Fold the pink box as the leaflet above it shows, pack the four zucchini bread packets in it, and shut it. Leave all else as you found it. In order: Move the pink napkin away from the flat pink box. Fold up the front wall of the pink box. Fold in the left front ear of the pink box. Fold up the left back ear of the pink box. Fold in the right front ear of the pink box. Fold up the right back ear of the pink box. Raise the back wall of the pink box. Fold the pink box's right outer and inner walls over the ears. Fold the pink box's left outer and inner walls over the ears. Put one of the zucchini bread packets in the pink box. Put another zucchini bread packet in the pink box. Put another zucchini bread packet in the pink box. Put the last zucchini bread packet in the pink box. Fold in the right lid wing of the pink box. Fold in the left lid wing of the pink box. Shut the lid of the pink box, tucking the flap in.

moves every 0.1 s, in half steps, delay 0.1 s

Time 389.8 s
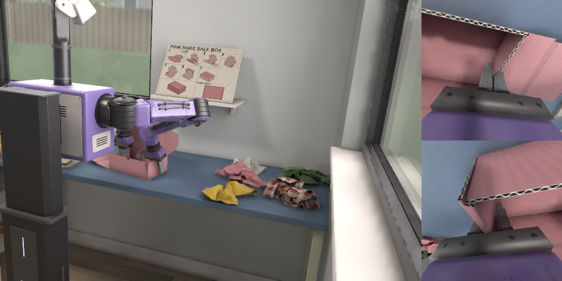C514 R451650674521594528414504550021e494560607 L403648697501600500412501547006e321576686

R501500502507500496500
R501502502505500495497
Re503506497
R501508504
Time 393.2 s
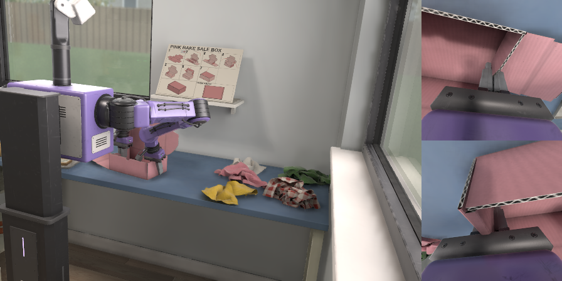C514 R451651674520593530413503550014e494561607 L402648697501600500412501547006e321577686

R511528505 L496514507500498502505
R509520504 L494508507
R505510505 L494498509500500502522
R505506505 L491490510500500500500
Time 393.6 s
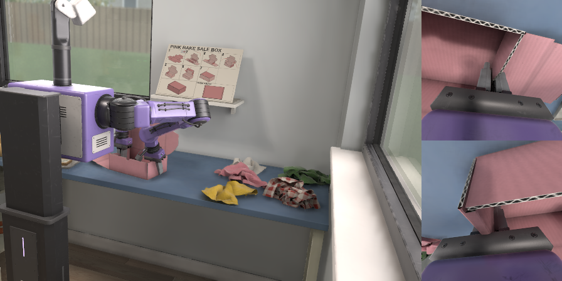C514 R451651674520593530413502550015e494561606 L401649697500600500412500547034e320576686

R503502505 L487492511
R501502502 L487498511
L490500508
hold
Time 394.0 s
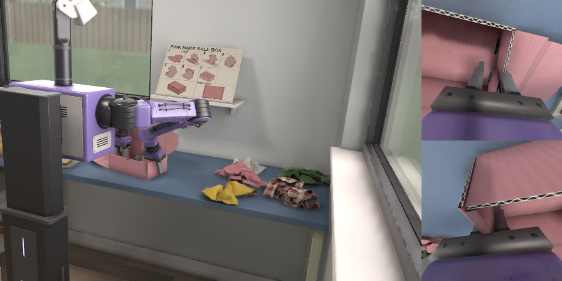C514 R451650674521593531413503550015e494560607 L399648699500600500412500547033e318575687

hold
hold
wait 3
L499500498
hold
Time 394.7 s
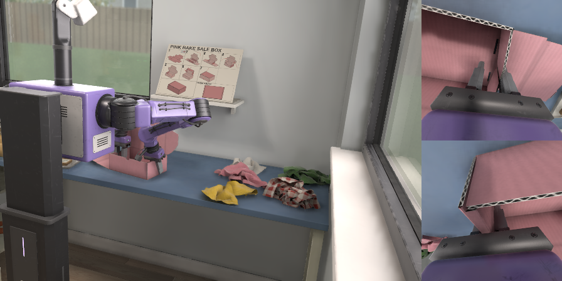C514 R451650674521592531414503550015e494560607 L399647699500600500412500547033e318575687

hold
hold
hold
R504504501501500496490 L500482500
R504502501 L500460500e495484503
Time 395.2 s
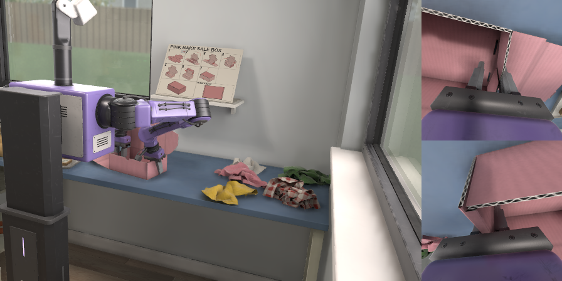C514 R451650674521593531414503550015e494560607 L399647698500600500412500547033e318575687

R504500501e502506500 L500428500e495470505
R504498499499502494495 L498408501e490460506
L488404507498502491500
L476412515498504481491
